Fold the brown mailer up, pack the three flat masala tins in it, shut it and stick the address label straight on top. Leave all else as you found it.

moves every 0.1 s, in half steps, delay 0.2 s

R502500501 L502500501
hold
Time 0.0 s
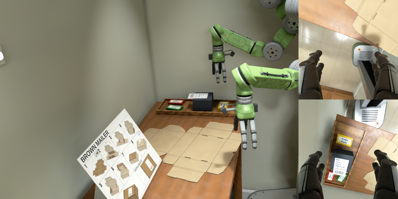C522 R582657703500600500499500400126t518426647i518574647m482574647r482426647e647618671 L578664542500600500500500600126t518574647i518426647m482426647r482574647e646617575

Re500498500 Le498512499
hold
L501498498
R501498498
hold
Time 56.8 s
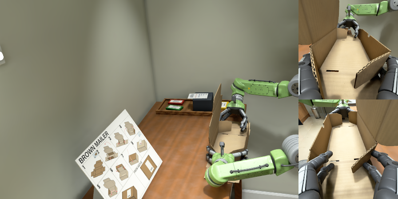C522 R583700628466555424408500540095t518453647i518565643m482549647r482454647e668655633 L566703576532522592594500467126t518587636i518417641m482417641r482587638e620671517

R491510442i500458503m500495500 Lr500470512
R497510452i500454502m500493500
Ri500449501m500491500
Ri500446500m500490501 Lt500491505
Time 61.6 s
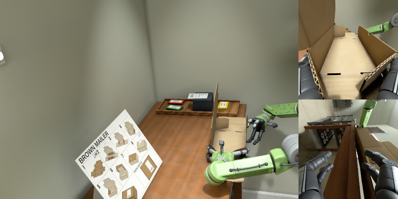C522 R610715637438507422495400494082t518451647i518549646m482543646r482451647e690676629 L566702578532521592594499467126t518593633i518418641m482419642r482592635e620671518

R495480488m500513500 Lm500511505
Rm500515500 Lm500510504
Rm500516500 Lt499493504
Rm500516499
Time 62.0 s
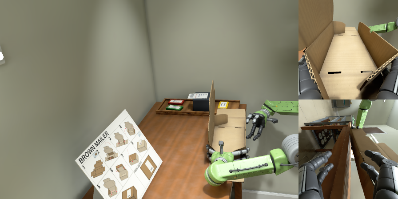C522 R608708634438507422496400495082t518451647i518549646m482541647r482451647e691676626 L565702578532520593595498468126t519594632i518418641m482420643r482592635e620670518

R500494500t500503500i500498500m500505500r500502500
R501480503503496499500t500508500i500492500m500493500r500507500 Li500518508m500508504r500478511
R502464510507490499500t500513500i500487500m500489500r500512500
R504456515510486498500t500511500i500487500m500496500r500512500
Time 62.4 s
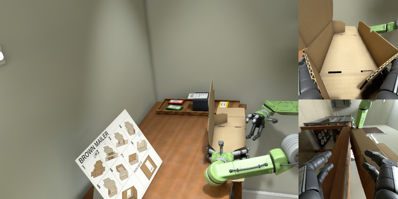C522 R608708634438507422496400495082t518451647i518549646m482545647r482451647e691676626 L565702578532520593595498468126t519594631i518418641m482421643r482592635e620670518

R505454516510486498500t500501500i500497500m500498500r500503500
R504452515510486498500t500510499i500485498m500491498r500515498 Li501519508m501507503r500479510
R504456515510486498500t500520495i500472492m500476492r500529492
R503468513511488505500t500529491i500461486m500466485r500539486 Lt500495503i501510504m501509504r501480509
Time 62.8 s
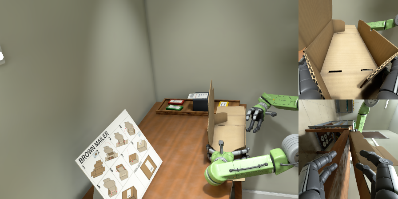C522 R609701636445512418495401488057t518463647i518536646m482529646r482462647e689673629 L566702578532521592594498467126t519593632i518420642m482421643r482591636e620671518

R499482511514490516500t500495501i500508502m500513503r500493502
R497488510517492524500
R497492510517494524500i500525508
R495492511517494524500
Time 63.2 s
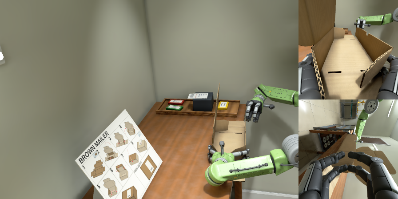C522 R609694639451518414504403477021t518478644i518515642m482514642r482484643e686669633 L566703578533521592594500467126t518591634i518424644m482420643r482591636e621671518

R495490511517494524500m500504500
R496490512517494524500
R495490511516494521500
R469492509511496510500 Lr500481508
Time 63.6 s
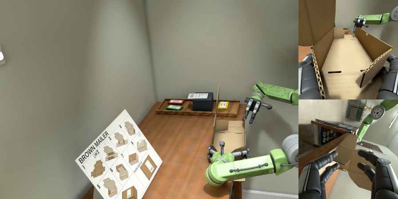C522 R608692642452520415523409466050t518467646i518532647m482532647r482468647e684669635 L566703578533521592594500467126t518591634i518424644m482420643r482591636e621671518

R439494510505498494500
R443496498499500479500
R464496478496500469500 Lm500510504
R481496462494500463500
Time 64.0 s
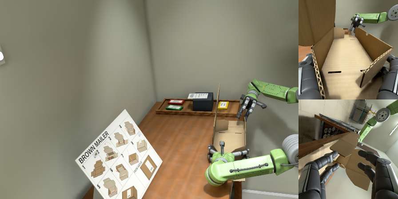C522 R599691644454524414526412461050t518467646i518533647m482533647r482467647e677667640 L566703578533521592594500467126t518591634i518424644m482420643r482590636e621671518

R487494455493500465500
R486494448493500465500
R485490445495500466500
R488492456507500472500
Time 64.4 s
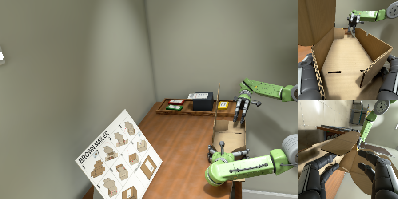C522 R594690636462531413502406466050t518467646i518533647m482533647r482467647e674664637 L566703578533521592594500467126t518591634i518424644m482421643r482590636e621671518

R496498473522502482500
R499500484531502491500
R499498488535502493500
R498500490535502493500
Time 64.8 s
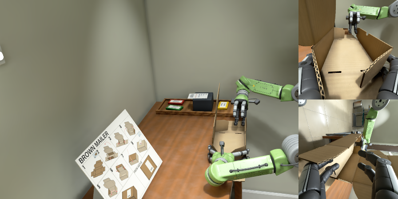C522 R592690628468546417485411457050t518467646i518533647m482533647r482467647e674663632 L566703578533521592594500467126t518591634i518424644m482421643r482591636e621671518

R499500488535502493500 Lt500495503
R499500488535500493500
R499500488536500491500
R499502488536502491500
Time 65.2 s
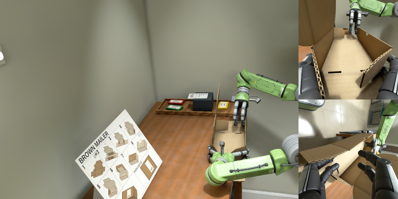C522 R591691626470568433480427435050t518467646i518533647m482533647r482467647e675663627 L566703578533521592594500467126t518591634i518424644m482421643r482591636e621671518

R499504488535504493500
R500504491535504493500
R500506491533504492500
R500506491533504492500
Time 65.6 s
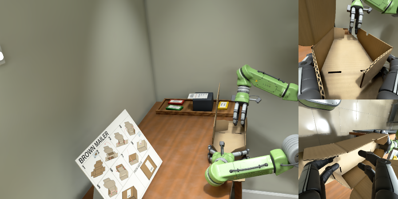C522 R591692624473585454474448419050t518467646i518533647m482533647r482467647e675662622 L566703578533521592594500467126t518591634i518424644m482421643r482591636e621671518

R499506493536504491500
R497506492536504491500
R497506492535504493500
R499508493535506493500 Lt500494503
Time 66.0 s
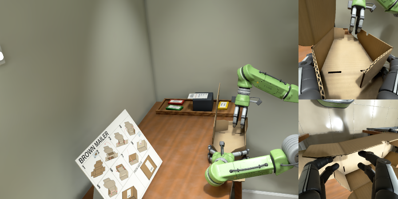C522 R591694623478594476470470410050t518467646i518533647m482533647r482467647e674663619 L566703578533521592594500467126t518591634i518424644m482421643r482591636e621671518

R500508491535506493500
R501504494522502496500
hold
Li500511504
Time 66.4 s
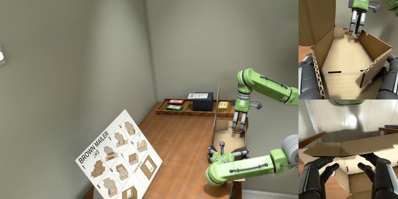C522 R590696622483599505465498406050t518467646i518533647m482533647r482467647e672663613 L566703578533521592594500466126t518591634i518424644m482421643r482590636e621671518

R502500501500500500500
Rt500501501
Ri500498500m500498500r500502500 Le496484500
R504506502t500505500i500495500m500495500r500505500
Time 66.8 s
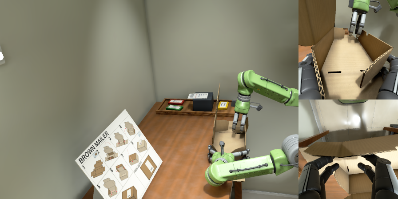C522 R590696622484599506465500406050t518467646i518533647m482533647r482467647e671663613 L566703578533521592594500466126t518590634i518424644m482421643r482590636e621671518

R504512504t500506500i500495500
R505518507t500506500i500495500m500495500r500505500 Li500510504
R504518506t500506500i500495500m500495500r500505500
R505518507t500506500i500495500m500495500r500505500
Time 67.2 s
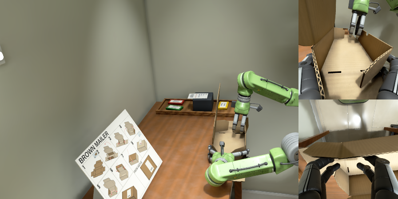C522 R590698623484599506465500406042t518471647i518529647m482529647r482471647e672663613 L566703578533521592594500466126t518590634i518424644m482421643r482590636e620669518

R505518507t500506500i500495500m500495500r500505500
R505516507t500506500i500495500m500495500r500505500
R505514507t500506500i500495500m500495500r500505500
R505510507t500506500i500495500m500495500r500505500
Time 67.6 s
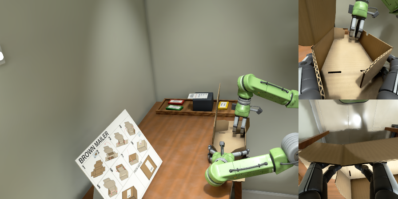C522 R591702624484599506465500406030t518478647i518524647m482524647r482476647e673665613 L566703578533521592594500466126t518590634i518424644m482421643r482590636e620669518

R504502506t500506500i500495500m500495500r500505500 Lt500494504
R504498506t500506500i500495500m500495500r500505500
R504496506t500506500i500494500m500495500r500505500
R506494505t500506500i500494500m500495500r500505500
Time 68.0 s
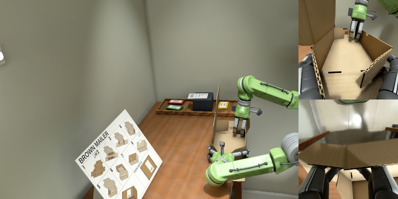C522 R591704625484599506465500406018t518486647i518519647m482518647r482482647e674666613 L566703578533521592594500466126t518591634i518424644m482421643r482591636e620669518

R506494505t500506500i500494500m500495500r500505500
Ri500494500m500495500r500505500
Ri500494500m500495500r500505500
Ri500494500m500495500r500505500
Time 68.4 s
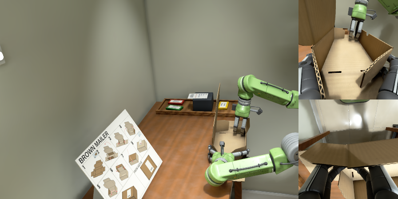C522 R592703626484599506465500406004t518493647i518513647m482512647r482488647e674666614 L566703578533521592594500466126t518591634i518424644m482421643r482591636e620669518

Ri500493500m500495500r500505500
Rt500509496i500487494m500489495r500511495
Rt500519489i500473484m500475485r500525485
Rt500523486i500468479m500469480r500531480
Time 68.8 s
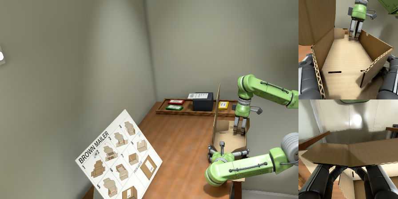C522 R592703627484599506465500406000t518495647i518508648m482507647r482493647e674666614 L566703578533521592594500466126t518591634i518424644m482421643r482591636e620669518

Rt500527482i500463473m500464474r500536474
R502500501t500526483 Lt500494503i500509504m500507503r500484508
R489500490499498497500m500465475r500535475 L503498499t500498502i500504502m500503502r500494504
R473500478496494489500 L504498500t500501500i500500501m500499500r500501500
R465498471496490487500 L505498498t500501499i500499500m500499499r500501499
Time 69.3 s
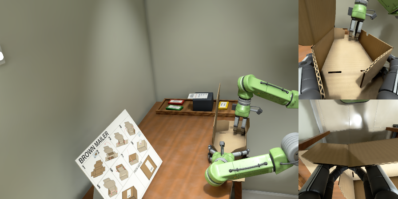C522 R591703626485599506465500406000t518497646i518507646m482505646r482495646e673665614 L567703578533521592594500466126t518591634i518423644m482421643r482591636e620669518

R463496470496490487500 L505500498t500501498i500499500m500499499r500501499
R463498470496492487500 L507500499t500502498i500500501m500498498r500501499
R467498472496492487500 L507498499t500502498i500500501r500501499
R479506480495494493500 L507496499i500501501m500498499
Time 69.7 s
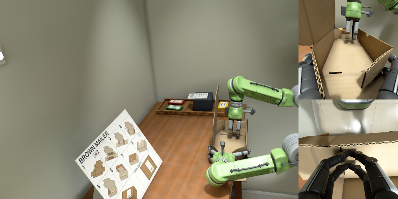C522 R584703620495600502471501404000t518497646i518507646m482505646r482495646e663661613 L567704578533521592594500467126t518594632i518419643m482419642r482594634e621670518

R493518492 Li500503501
R503526499t500521486i500469479m500471480r500529480
R504526502t500514492i500478487m500480488r500520488
R504522502t500511494i500482491m500484491r500516491 L502498501i500504502
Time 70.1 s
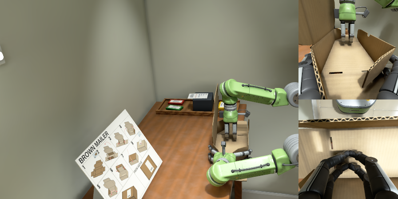C522 R579707617500600500474500403000t518497646i518506646m482505646r482495646e656657613 L568703578533521592594500467126t518596630i518418642m482417641r482595633e622670518

Rt500521487i500469480m500471480r500529480 Lt500498501i500505503
Rt500525484i500464475m500465475r500534475
Li500506503
Ri500463475r500535475
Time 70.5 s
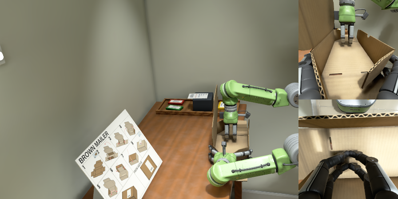C522 R579707617500600499475499403000t519497645i518506645m482505645r482495645e655657613 L568703577533521592594500467126t518596630i518417642m482417641r482595633e622670518

Rt500525484 Li500506503r500501499
Lt500498501i500506503
L502500501499498502500
L505500498500494500500
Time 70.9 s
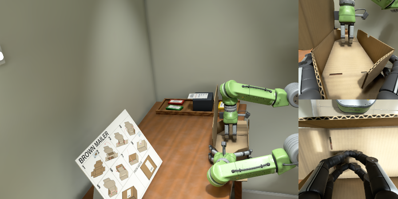C522 R579707617500600499475499403000t519497645i518506645m482505645r482495645e655657613 L568703577533521592594500467126t518596630i518419643m482417641r482595633e622670518

L508498497500492500500i500506503
L509498496500490500500
L509498496500490500500
L508498497500490500500t501499501
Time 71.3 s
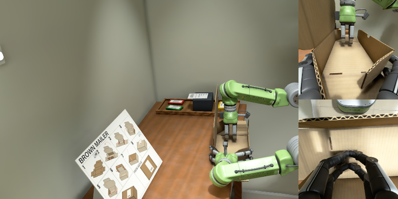C522 R579707617500600499475499403000t519497645i518506645m482505645r482496645e655657613 L569703577528521594596500471126t518595630i518420644m482417641r482595633e627673517

L505500498500492500500r500502499
Li500505502
hold
Lt500498502r500498501
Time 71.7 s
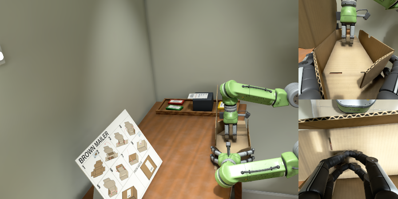C522 R579707616500600499475499403000t519497645i518506645m482505645r482496645e655657613 L570703576524521595597500476126t518596631i518421644m482417641r482595633e630675517

Lr500496503
hold
Lt500499500i500501500m500498498r500499500
L504500502500498500500t500503498i500491493m500485490r500506496
L505500503500496500500t500504497i500481486m500481488r500510493
L506500501500494500500t500505497i500474481r500508494
L508500502i500478483r500503498
L508500502500496500500t501502499i500483486
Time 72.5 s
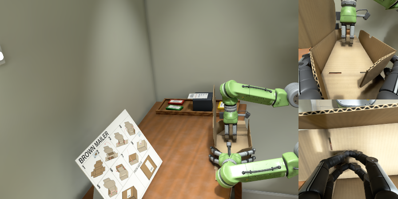C522 R579707616500600499475499403000t519497645i518506645m482505645r482496645e655657613 L570703576523521595597500477126t518599628i518413638m482405634r482600630e632675516

L507500504500496500500i500487487
L505500503500496500500
Li500500499
hold
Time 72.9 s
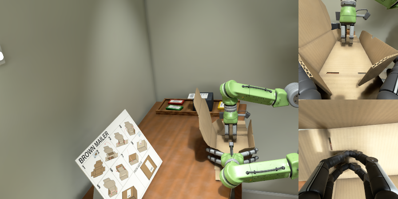C522 R579707616500600499475499403000t519497645i518506645m482505645r482496645e655657613 L572703576520521596598500480126t519602627i518389620m482398629r482603628e636677516

Li500502500
Li500503501
Li500504502
Li500505502
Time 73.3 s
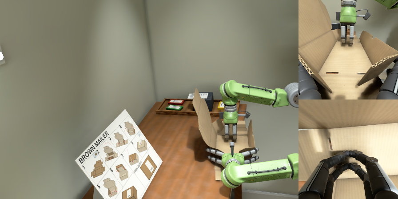C522 R579707616500600499475499403000t519497645i518506645m482505645r482496645e655657613 L572703576519520596598500481126t519602627i518391622m482398629r482603628e636677516

Lt500499500i500505501
Li500503499
R501500503500500500500 Lt499499500i500502497
Li500500495
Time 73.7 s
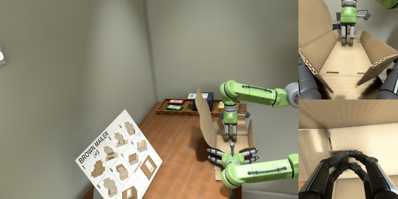C522 R579707616500600499475499403000t519497645i518506645m482505645r482496645e655657613 L572703575518520596598500482126t519601627i518394625m482398629r482603628e636678516

Li500499494
Li500496491
Li500495490
R502498501 Lt500501499i500495489
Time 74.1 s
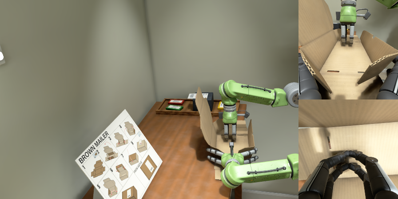C522 R579707617500600499475499403000t519497645i518506646m482505645r482496645e655657613 L572703576519521596598500481126t518600627i518394626m482398629r482603628e637678516

R502498501i500464475r500534476 Li500495489
Rt500524484i500465475m500467476r500533476 Li500495489
Rt500523484r500532476 Li500496490
Rt500522484i500466475m500468476 Lt501500501i500500495r500499501
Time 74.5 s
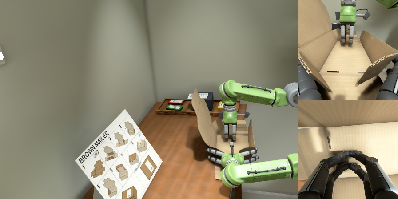C522 R579707617500600499475499403000t519497645i518507646m482505645r482495645e655657613 L572703576519521596598500481126t518600627i518389621m482398629r482603628e636678516

Rt500514489i500474482m500476483r500523483 Li500507506m500505503r500494504
Rt500486501i500505499m500507499r500493499 L501500498i500509509
Rt500457503i500541503m500542503r500458503 Lt500499500i500507507r500495503
Rt500452503i500553503m500548504r500452504 L501498498i500503502m500505502r500495502
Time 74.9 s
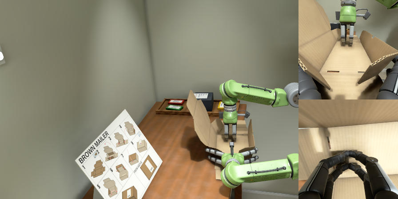C522 R579707617500600499475499403000t519496644i518506645m482505644r482495644e655657613 L572703576519521596598500481126t519601627i518392624m482401631r482599631e636677516

Rt500462500i500544501m500543501r500457501 L501498498m500505502r500495502
Rt500481498i500529498m500525498r500473498 Lt500496503i500505503m500506504r500494504
R504484500500504500500t500494499i500511498m500509498r500483497 L503498499i500504502m500504503r500496503
R505450498498508499500t500499500i500501499m500502499 L503498499t500494505i500506503m500506504r500494504
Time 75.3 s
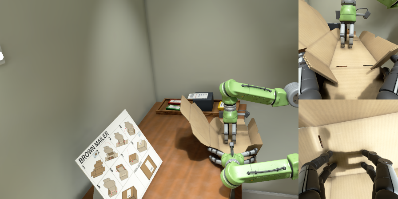C522 R579706617500600499475499403083t519450647i518549649m482547648r482455648e655657613 L572703575519521596598500481126t519600627i518401632m482407634r482593634e636677516

R508426497493514501500t500501500i500496500m500498500r500501500 Lt500494504i500505501m500507504r500493504
R509418500483518503500t500502500i500496500r500506501 Lt500494504i500505501m500508504r500492504
R512424504476520504500i500497500m500498500 Lt500490507i500510502m500507503r500493503
R512434504472520502500r500504500 Lt500493505i500506500m500503501r500497501
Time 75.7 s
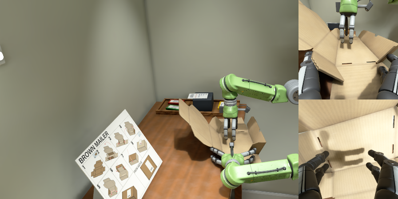C522 R580695616499600496467496406096t519445646i518556647m482556647r482440646e656650614 L572703575519521596598500481126t519593633i518411640m482414639r482586639e636677516

R515454510473524500500r500502500 Lt500495504i500504501m500506503r500494503
R518478522478528496500t500501500i500499500 L499498502500502500500i500501500
R520492528479530492500i500498500m500499500r500501500 L496498503500504500500t500501499i500497498m500496498r500504498
R519496530480530490500 L496498503t500503498i500495497m500492496r500508496
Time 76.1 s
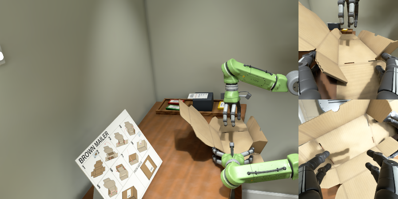C522 R582683617495597477451478415093t519446646i518555647m482554647r482446646e659643619 L572703575519521596598500481126t519586638i518418640m482421642r482579642e636677516

R519496530480530490500i500499500 L498500504499504502500t500504498i500494497m500491495r500510495
R521494530479530492500r500501500 L498500504i500495497m500494496r500507496
R521494529481530493500 L498498504500502500500t500502499i500496498m500496497
R521496529482530491500 L499498502500504500500m500497498r500503498
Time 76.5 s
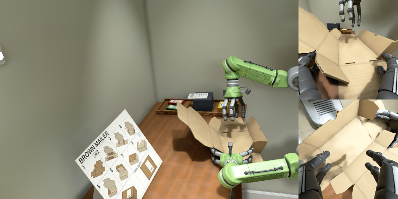C522 R586682623496594466434471430091t519447646i518553647m482553647r482446646e661640623 L571703576522521595598500478126t519588637i518414638m482415639r482585639e634676516

R521496529480528490500 L499498502t500502499i500496498m500496498r500504498
R519496530479528492500e512508521 L498498504500502500500t500502499r500503498e493496501
R516498521485522495500e508512515 L499500502500502500500
Re503504508
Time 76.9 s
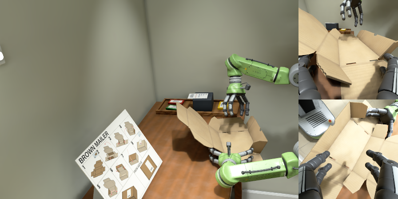C522 R590681629492588453419467452091t519447646i518553647m482553647r482447646e665638627 L570703576524521595597500476126t519591636i518410636m482411636r482590636e631675517

R504498502498502499500
hold
L502498501
hold
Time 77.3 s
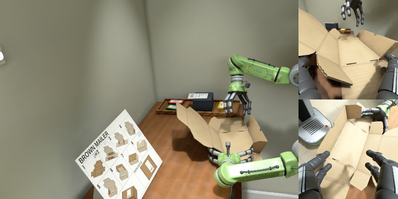C522 R591680631489585448413467463091t519447646i518553647m482553647r482447646e666640629 L570703577525521595597500475126t519592635i518408635m482409635r482592635e630675517

hold
R506498505496506498500
R510498512493512496500 L500498500500502500500
R511498514491514496500e504506509 L499498502500504500500
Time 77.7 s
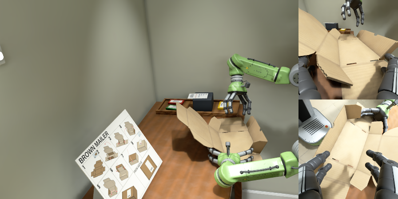C522 R591680632489585448413467464091t519447646i518553647m482553647r482447646e666639630 L570703577525521595597500475126t519592635i518408635m482409635r482592635e630675517

R510498516491516496500e504510511
R512500521488522492500e507504513 L499500502500502500500
R516502526485526490500 L499498502500504500500
R514510530483528489500 L499498502
